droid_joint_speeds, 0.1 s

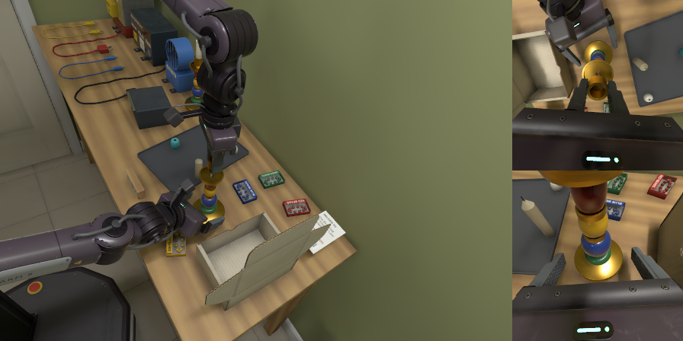R joints -1 -8 -20 67 -10 -18 165, 512 74 44, 62 50 -60, 63 -77 1, 103. L joints 82 19 -100 74 -75 -4 152, 530 86 207, 0 0 -100, -13 99 0, 29. Torso joints 930. Base. Camera 434 -366 713, 27 61 -74, 96 -22 17

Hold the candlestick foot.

[0.27, 0.01, -0.15, -0.49, 0.08, 0.27, 0.14, 0.06, -0.07, -0.02, -0.04, -0.04, 0.08, -0.04, -0.02, 0.79, 0.009, 0.000, 0.000, 0.00]
